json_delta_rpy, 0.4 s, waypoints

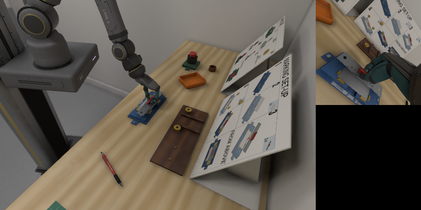R 460 -77 48, 1 -1 -100, 91 -42 1, 4, tips 13 29 104, 17 46 105, 3 47 105. Camera 512 -654 539, -3 74 -67, 100 8 4

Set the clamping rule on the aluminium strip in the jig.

{"arm": {"position": {"x": -2.1, "y": 0.9, "z": -0.8}, "rotation": {"roll": 0.0, "pitch": 0.7, "yaw": 0.0}, "grip": 0.00, "thumb": {"thumb_x": 1.1, "thumb_y": 8.3, "thumb_z": -2.4}, "index": {"index_x": -0.4, "index_y": -5.5, "index_z": -2.1}, "middle": {"middle_x": 0.1, "middle_y": -2.1, "middle_z": -1.0}}}
